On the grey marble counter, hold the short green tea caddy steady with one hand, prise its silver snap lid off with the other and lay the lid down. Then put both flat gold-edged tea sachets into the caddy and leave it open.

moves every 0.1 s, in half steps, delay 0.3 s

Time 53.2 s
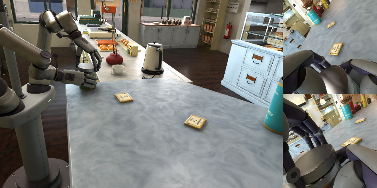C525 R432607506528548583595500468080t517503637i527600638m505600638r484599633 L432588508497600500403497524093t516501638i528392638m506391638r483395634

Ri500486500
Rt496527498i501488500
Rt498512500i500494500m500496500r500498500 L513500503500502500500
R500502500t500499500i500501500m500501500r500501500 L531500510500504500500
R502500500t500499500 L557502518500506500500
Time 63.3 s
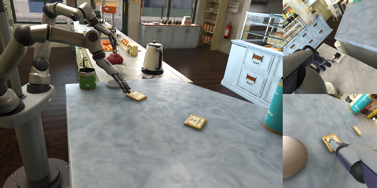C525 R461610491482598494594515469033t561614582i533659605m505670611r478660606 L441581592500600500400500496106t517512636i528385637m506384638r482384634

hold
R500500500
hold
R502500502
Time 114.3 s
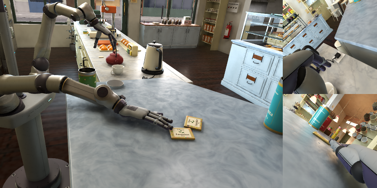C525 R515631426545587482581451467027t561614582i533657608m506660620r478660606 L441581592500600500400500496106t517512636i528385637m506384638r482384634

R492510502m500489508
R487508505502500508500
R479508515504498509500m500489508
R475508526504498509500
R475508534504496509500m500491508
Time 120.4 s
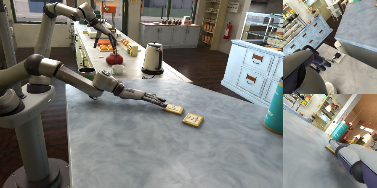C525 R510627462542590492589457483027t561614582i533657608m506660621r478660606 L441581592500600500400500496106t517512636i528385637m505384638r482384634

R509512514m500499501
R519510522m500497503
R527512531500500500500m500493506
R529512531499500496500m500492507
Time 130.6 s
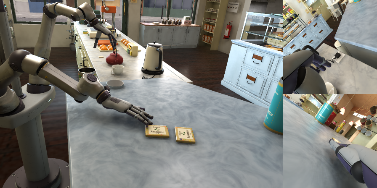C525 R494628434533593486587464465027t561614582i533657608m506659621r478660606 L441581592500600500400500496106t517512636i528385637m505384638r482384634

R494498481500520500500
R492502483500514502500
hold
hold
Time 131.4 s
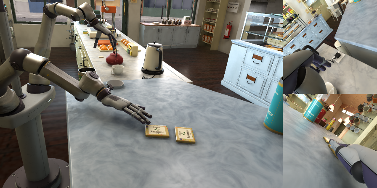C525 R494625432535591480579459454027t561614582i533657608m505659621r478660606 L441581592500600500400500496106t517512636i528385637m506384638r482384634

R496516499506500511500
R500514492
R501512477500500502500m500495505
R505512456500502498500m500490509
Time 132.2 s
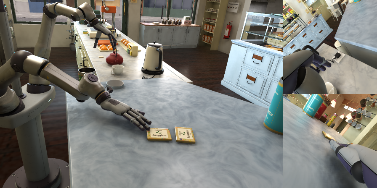C525 R493628423532593481580463452028t561614582i533657608m505662619r478660606 L441581592500600500400500496106t517512636i528385637m506384638r482384634

R515520439499500496500
R524520458499498496500
R530520477500496498500
R531522493500494498500
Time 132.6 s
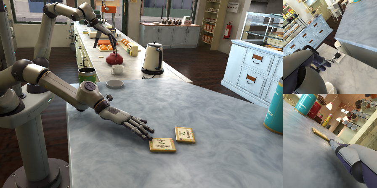C525 R496629409536591478578458453027t561614582i533657608m505659621r478660606 L441581592500600500400500496106t517512636i528385637m506384638r482384634

R531520499500496498500m500491507
R522518499498498500500m500492506
R516518507500496502500
R506518509m500494505
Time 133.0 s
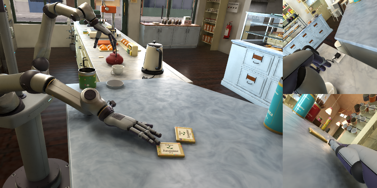C525 R504630404542588477577452457026t561614582i533657608m505659622r478660606 L441581592500600500400500496106t517512636i528385637m505384638r482384634

Rm500494504
hold
Rm500492506
Rm500492507
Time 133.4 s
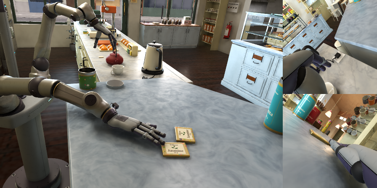C525 R506631404544587477577451459027t561614582i533657608m505660620r478660606 L441581592500600500400500496106t517512636i528385637m505384638r482384634

R497512505m500494506
R498512511501498506500m500495506
R499510515m500494506
R496508521503496505500m500491508
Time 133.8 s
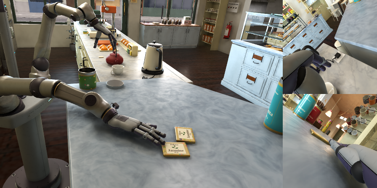C525 R506631404543587477577451459027t561614582i533657608m505661620r478660606 L441581592500600500400500496106t517512636i528385637m505384638r482384634

R492506530504496507500m500492507
R490506539504496507500m500493506
R490508539503496505500m500495504
R500510527503496503500m500496503
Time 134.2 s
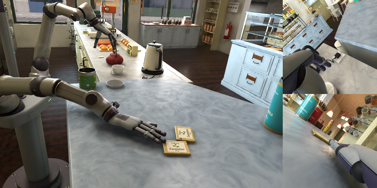C525 R507631407542588479578453460028t561614582i533657608m505662619r478660606 L441581592500600500400500496106t517512636i528385637m505384638r482384634

R513512512500496500500
R517512502m500495504
R513512503500498500500m500493506
R510510518m500491507
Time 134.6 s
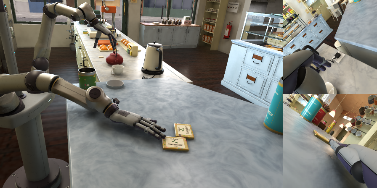C525 R507630413542589480580454461028t561614582i533657608m505663618r478660606 L441581592500600500400500496106t517512636i528385637m506384638r482384634

R506508529501496504500m500489509
R503508542503494505500m500489509
R501508551503492505500
R499508560502492508500
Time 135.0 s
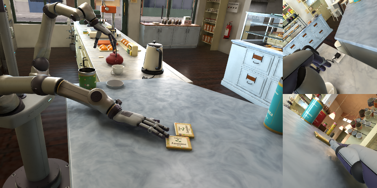C525 R510631415544588480579452463028t561614582i533657608m505662619r478660606 L441581592500600500400500496106t517512636i528385637m505384638r482384634

R495508560502492508500m500490508
R488508558504492507500
R485508552504494507500
R485510544504494507500
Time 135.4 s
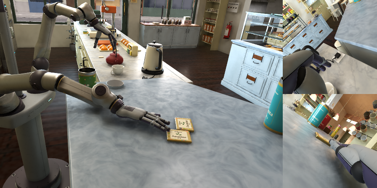C525 R512630427542589482583454467027t561614582i533657608m505660620r478660606 L441581592500600500400500496106t517512636i528385637m505384638r482384634

R489510533
R490512521503496505500
Rm500491507
Rm500492507
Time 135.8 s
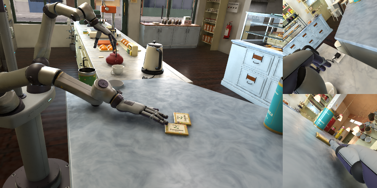C525 R510629435541590485584456469027t561614582i533657608m506660621r478660606 L441581592500600500400500496106t517512636i528385637m506384638r482384634

hold
R493512504
R484510501501500506500
R473508500504500507500m500490508
R453506500504502509500m500490508
R435502502505502511500
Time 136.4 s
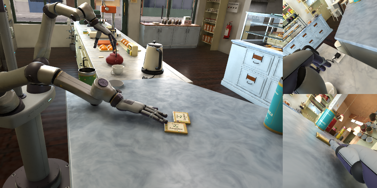C525 R510629436541590485585457469027t561614582i533657608m506661620r478660606 L441581592500600500400500496106t517512636i528385637m505384638r482384634

R417498506505502515500m500491507
R404496509508504517500
R394496513508504519500m500493505
R390496514509504521500
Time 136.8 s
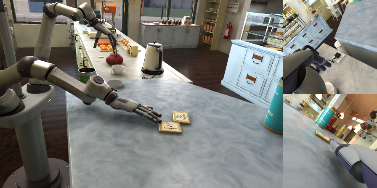C525 R501628436537592486586460468027t561614582i533657608m505660621r478660606 L441581592500600500400500496106t517512636i528385637m505384638r482384634

R393496517509504521500m500495504
R393494515509504521500m500495504
R393496517508504519500
R396496519508504517500m500495504
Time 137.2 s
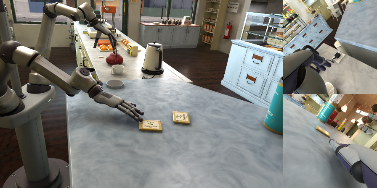C525 R481625438527596489589471465027t561614582i533657608m505659621r478660606 L441581592500600500400500496106t517512636i528385637m505384638r482384634

R403496517508504517500
R409496514506504517500m500494505
R424498510505504513500m500493506
R443500510504504509500
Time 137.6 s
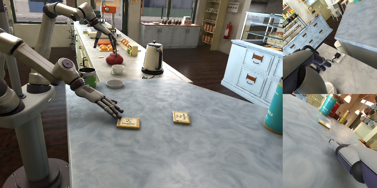C525 R458622442517598493590481461027t561614582i533657608m505660621r478660606 L441581592500600500400500496106t517512636i528385637m505384638r482384634

R468494505500504502500
R490486502496502493500m500494506
R507480503495500489500m500497503
R519478504496498491500m500503498
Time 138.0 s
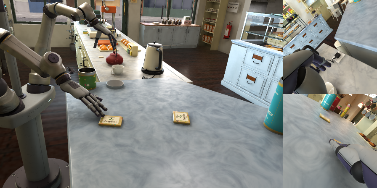C525 R442620445510599495590489458027t561614582i533657608m506660621r478660606 L441581592500600500400500496106t517512636i528385637m505384638r482384634

R544486505496496493500m500505496
R567496508496492493500m500504496
R586504512496490491500m500503497
R597508514497492488500
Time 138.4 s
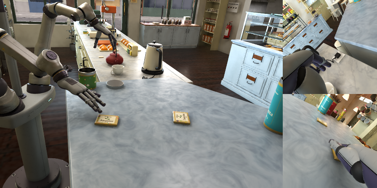C525 R444616445518598492589481459025t561614582i533657608m506656625r478660606 L441581592500600500400500496106t517512636i528385637m506384638r482384634

R603512512495492487500
R605512514495492487500
R603514514497492486500
R607516514497492484500
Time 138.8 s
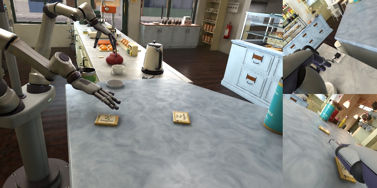C525 R460617447523597491590475464027t561614582i533657608m505659621r478660606 L441581592500600500400500496106t517512636i528385637m505384638r482384634

R607518512495492485500
R607518514495494485500
R606518516497494484500
R601520515497494484500
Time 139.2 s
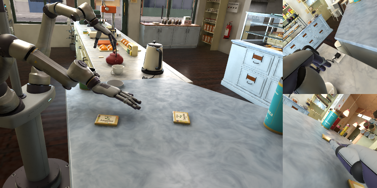C525 R483620450533594489589466471027t561614582i533657608m505660621r478660606 L441581592500600500400500496106t517512636i528385637m505384638r482384634

R592520511497494484500
R584518510497496486500
R567512506498498490500
R550506505
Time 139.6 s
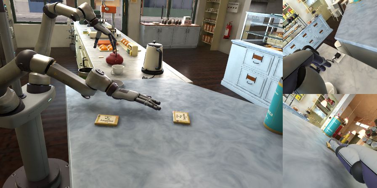C525 R508625453543590488586455477027t561614582i533657608m506660621r478660606 L441581592500600500400500496106t517512636i528385637m505384638r482384634

R533502503
R522506506500498498500
R512502499
R506502499498500498500
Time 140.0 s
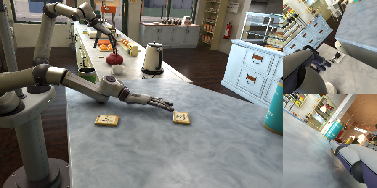C525 R520628454548587488585451479027t561614582i533657608m506660621r478660606 L441581592500600500400500496106t517512636i528385637m506384638r482384634

hold
hold
R502506502
R502510500500500502500
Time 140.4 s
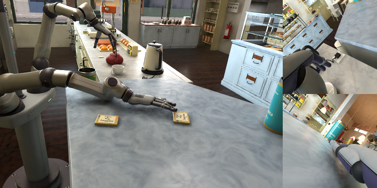C525 R523629455549587488584450480027t561614582i533657608m505660621r478660606 L441581592500600500400500496106t517512636i528385637m505384638r482384634

R501512496501502504500
R496512501502500508500
R491510504502500508500m500498501
R479506509502500508500
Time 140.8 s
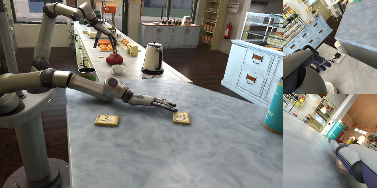C525 R523630455548587488584450480027t561614582i533657608m505660621r478660606 L441581592500600500400500496106t517512636i528385637m506384638r482384634

R463500510502500510500m500493505
R446496514503500512500m500489509
R428494518505498513500
R412490519506496517500m500492507
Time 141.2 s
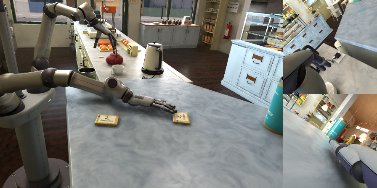C525 R520631455544589489587454479029t561614582i533657608m506664617r478660606 L441581592500600500400500496106t517512636i528385637m506384638r482384634

R400486520507494525500m500494506
R394484523508494529500m500496505
R390482522507494531500m500496505
R393482523505494532500m500496504
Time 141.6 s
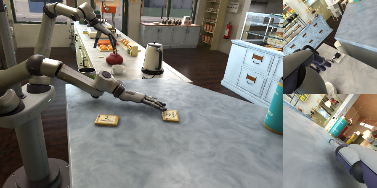C525 R507628458538592491590461479027t561614582i533657608m505660620r478660606 L441581592500600500400500496106t517512636i528385637m506384638r482384634

R391482528505494532500m500496503
R391482526507496531500m500499500
R395484525506496529500m500501498
R403486525504498526500
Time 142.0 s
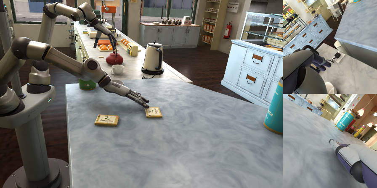C525 R485623463520598496596480482027t561614582i533657608m506660622r478661606 L441581592500600500400500496106t517512636i528385637m506384638r482384634

R423490521502500520500m500497502
R440492515m500494505
R467486507500500500500m500491508
R488478503500500490500m500491508
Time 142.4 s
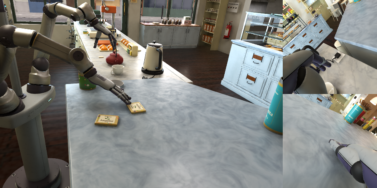C525 R463619468503600500599497484029t561614582i533657608m505663618r478661606 L441581592500600500400500496106t517512636i528385637m506384638r482384634

R502472500498500492500m500493506
R508468492497498497500m500502499
R530468477492498502500m500506496
R550470458486500503500m500506495
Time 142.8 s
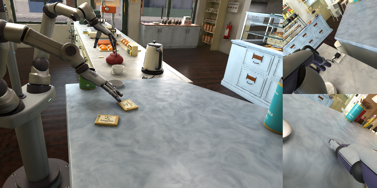C525 R455616470503600499599497484024t561614582i533657608m505655625r478661606 L441581592500600500400500496106t517512636i528385637m506384638r482384634

R567478449482498502500
R571482442480498502500
R575486441480498502500m500501499
R573486441480498500500
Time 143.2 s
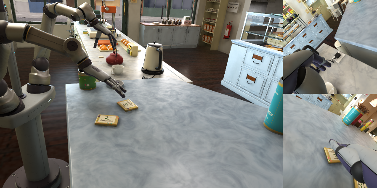C525 R461609465503600494599496485026t561614582i533657608m506658623r478661606 L441581592500600500400500496106t517512636i528385637m506384638r482384634

R557488453484500499500
R538492469488500501500
R521494483
hold
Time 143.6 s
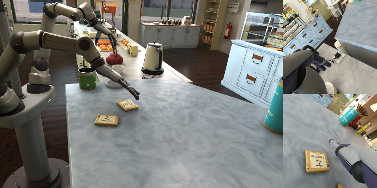C525 R476605452501598480599496487027t561614582i533657608m506659621r478661606 L441581592500600500400500496106t517512636i528385637m505384638r482384634

hold
hold
Rt501500500
Rt512491505i499495506m500492506r500498502
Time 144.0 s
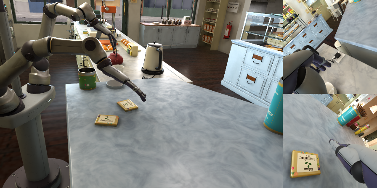C525 R481604447501597475599496487027t561614582i533657608m505660621r478661606 L441581592500600500400500496106t517512636i528385637m506384638r482384634

Rt525465522i498482517m500460519r502482516
Rt515432542i496470523m500406508r508423528
Rt479407550i497470521m500392477r510389503
Rt436406535i497474514r509397470
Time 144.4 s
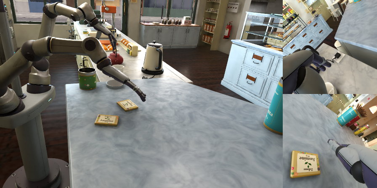C525 R482604447501597475599496487028t567610585i533654611m506655625r478659607 L441581592500600500400500496106t517512636i528385637m506384638r482384634

Rt441436514m500469470
Rt466469500m500491485
Rt487488497m500495491r500495490
Rt493500500i500497501r500497491
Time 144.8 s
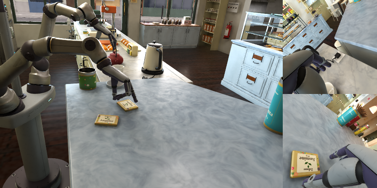C525 R482604447501597475599496487056t542508639i529619636m505543611r489542609 L441581592500600500400500496106t517512636i528385637m505384638r482384634

R501500506498494500500t495506500i499492501
R503500514496488499500i499490501
R504500526491480498500t499505500i499496500r500499499
R504500536489472496500t500503500i500497500
